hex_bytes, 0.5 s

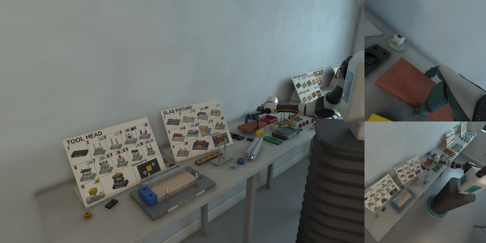R 475 619 1550, -6 100 7, -61 -9 79, 86, tips 16 -5 125, 23 96 126, 6 96 126, -10 40 59, -21 40 53. Base. Camera 664, -1 35 94, 100 4 0

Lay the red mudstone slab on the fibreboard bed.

BFC6B838381D7F59A64218008008007FC7F08078008008007F48087EE7FA80C7EA800800800
